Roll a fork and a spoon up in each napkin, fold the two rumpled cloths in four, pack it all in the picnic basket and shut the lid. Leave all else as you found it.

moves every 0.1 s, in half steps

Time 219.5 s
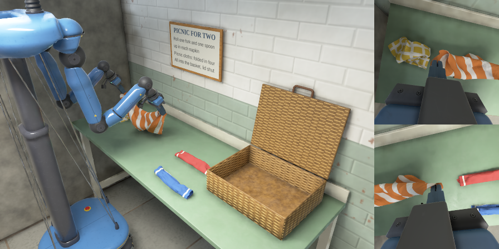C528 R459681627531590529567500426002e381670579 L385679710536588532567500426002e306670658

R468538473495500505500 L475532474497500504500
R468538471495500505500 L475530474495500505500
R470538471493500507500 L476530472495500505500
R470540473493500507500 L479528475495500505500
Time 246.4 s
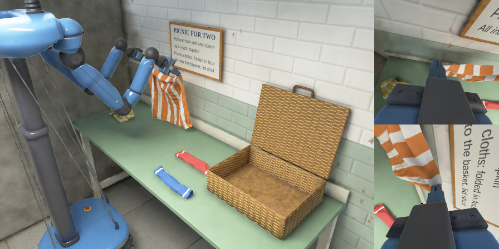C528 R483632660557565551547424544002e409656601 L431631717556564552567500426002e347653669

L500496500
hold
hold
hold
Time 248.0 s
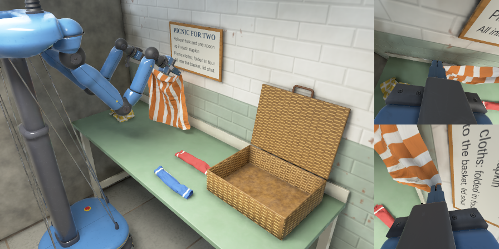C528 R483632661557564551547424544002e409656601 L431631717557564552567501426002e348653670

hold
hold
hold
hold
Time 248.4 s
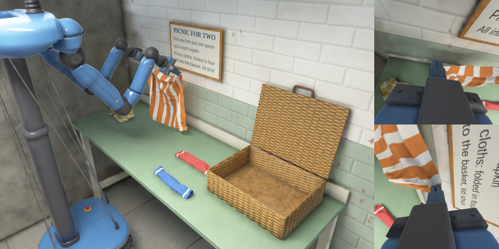C528 R483632661557564551547424544002e409656601 L431631717557564552567501426002e348653670

hold
hold
hold
hold
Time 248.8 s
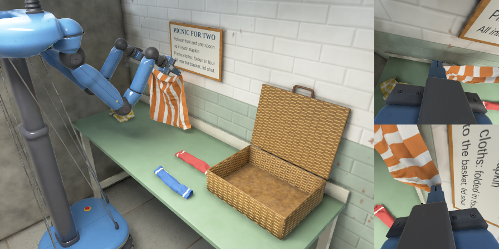C528 R483632661557564551547424544002e409656601 L431631717557564552567500426002e348653670

hold
hold
hold
hold
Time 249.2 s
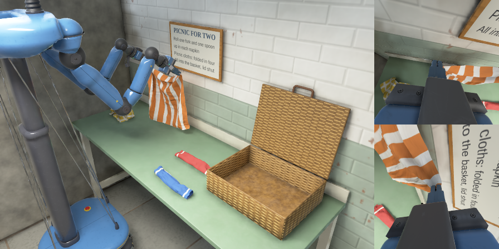C528 R483632661557564551547424544002e409656601 L431631717557564552567500426002e348653670

hold
hold
hold
hold
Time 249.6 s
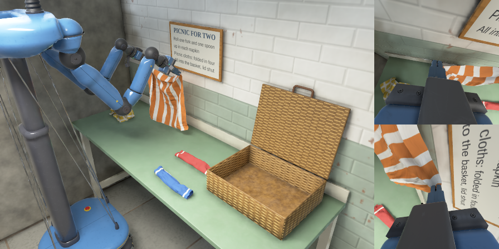C528 R483632661557564551547424544002e409656601 L431631717557564552567501426002e348653670

hold
hold
hold
hold
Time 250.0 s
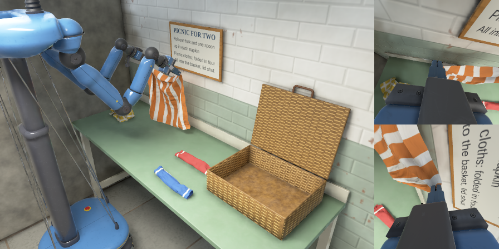C528 R483632661557564551547424544002e409656601 L431631717557564552567501426002e348653670

hold
hold
hold
hold
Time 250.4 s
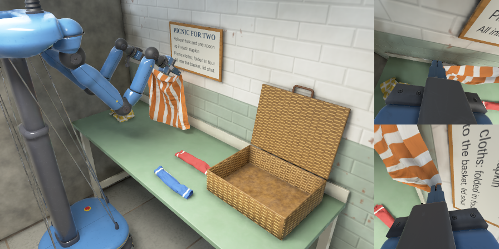C528 R483632661557564551547424544002e409656601 L431631717557564552567501426002e348653670

hold
hold
hold
hold
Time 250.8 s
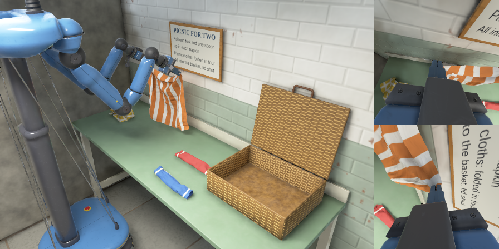C528 R483632661557564551547424544002e409656601 L431631717557564552567501426002e348653670

hold
L500500500502502502500
L500500500505506505500
R500500498 L498498502509512507500
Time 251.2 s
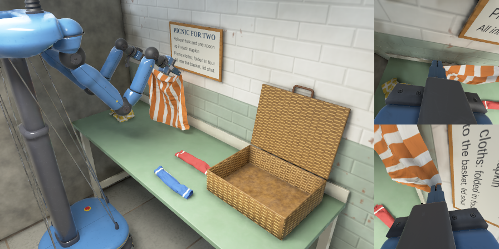C528 R483632661557564551547424544002e409656601 L431631717556564552566503425002e348653670

L498498502512516512500
R500498498 L498500500518520517500
R500498498 L498500500520522517500
R500498498 L498498502520522517500
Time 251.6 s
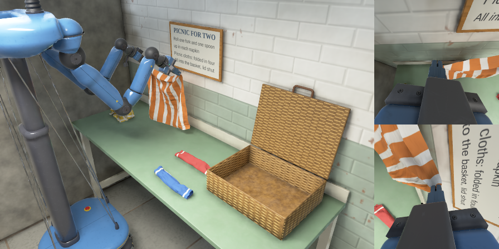C528 R484632660557564551547424544002e409656601 L431631717557564551553520417002e347653670

R500498498 L498498502521522519500
R501498496 L498500502521524519500
L498500502520524517500
R500498498 L498500502520522517500
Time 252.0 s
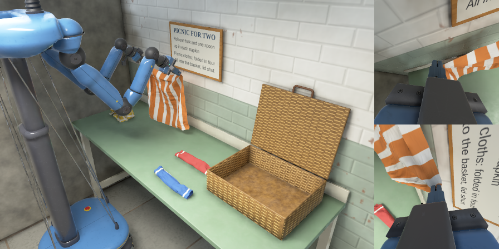C528 R484631660557564551547423544002e409656601 L431631718557564551536537414002e347653670

R500498498 L498500502519522519500
L498500502521524519500
R502498498 L498498502522524517500
L498498502520522517500
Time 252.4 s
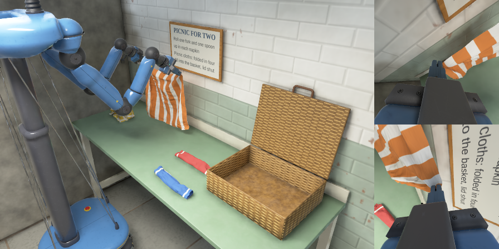C528 R484631659557564551547424544002e410656601 L430631718557564551511556418002e347653670

R500498498 L498500502519522519500
L498500502519522519500
R501498496 L498498502522524517500
L498498502522524517500
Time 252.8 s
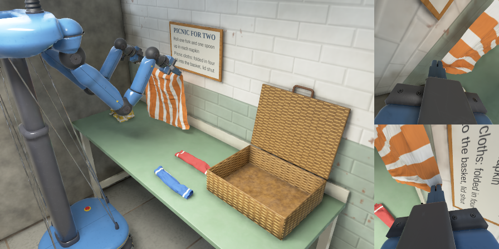C528 R484631659557564551547424544002e410656600 L430631719557564551491567426002e347653671

R500498498 L498500502519522519500
R500498498 L498500502519522519500
R503500496 L498500502522522517500
L498500502522522517500
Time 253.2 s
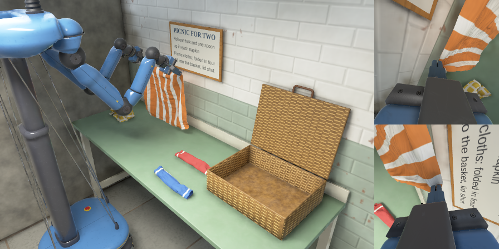C528 R485631658557564551547423544002e410656600 L430631719557564552467575443002e347653671

R500498498 L498498502519524519500
R501498496 L498498502519524519500
L498498502520522517500
R502500498 L498500502520522517500
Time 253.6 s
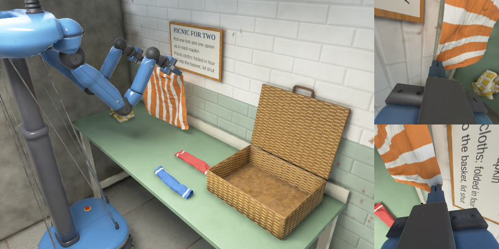C528 R485631658557564551547424544002e410656600 L429631720557564551447576463002e347653671

R503498496 L498500502521524519500
R503498496 L498500500521524519500
L498498500520522517500
R500500498 L498498502520522517500
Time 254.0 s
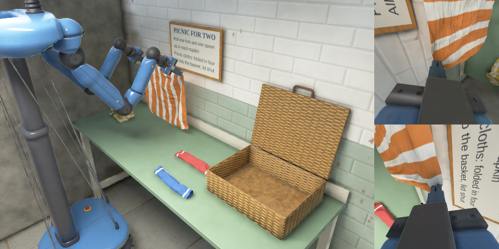C528 R486631657557564551547424544002e410656600 L429631720557565551432572486002e346653671

R500500498 L498498502522524517500
R502498498 L498500500521524519500
R503498496 L498500500519522519500
L498498502520522517500
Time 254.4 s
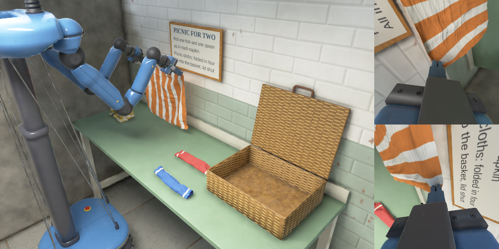C528 R486631657557564551547424544002e411655600 L428631720557565551421561510002e346653671

R500500498 L498498502520524517500
R500500498 L498500502522524517500
R503500496 L498498502522522517500
L498498502519522519500
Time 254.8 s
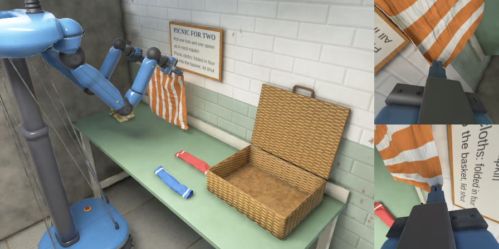C528 R486631656557564551547424544002e411656599 L428631721557564551418547533002e346654671

R501498496 L498498502519522519500
R503498496 L498500502522522517500
L498500502520522517500
R500498498 L498498500518522517500
